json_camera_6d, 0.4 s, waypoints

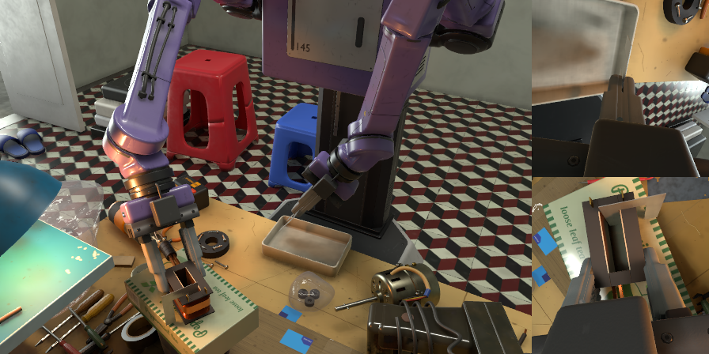R -122 141 666, 30 95 3, -86 28 -43, 43. L 69 63 946, -56 61 56, -74 -68 0, 0. Camera 649, 0 -84 -54
{"right": {"position": [-0.122, 0.141, 0.666], "rotation": [0.420, -0.103, -0.902, -0.857, 0.280, -0.432], "gripper": 0.043}, "left": {"position": [0.069, 0.063, 0.946], "rotation": [-0.377, 0.410, -0.830, -0.738, -0.675, 0.002], "gripper": 0.000}}

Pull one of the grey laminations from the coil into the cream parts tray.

{"right": {"position": [-0.122, 0.141, 0.665], "rotation": [0.421, -0.104, -0.901, -0.857, 0.280, -0.433], "gripper": 0.033}, "left": {"position": [0.069, 0.097, 0.971], "rotation": [-0.378, 0.411, -0.830, -0.739, -0.674, 0.003], "gripper": 0.000}}
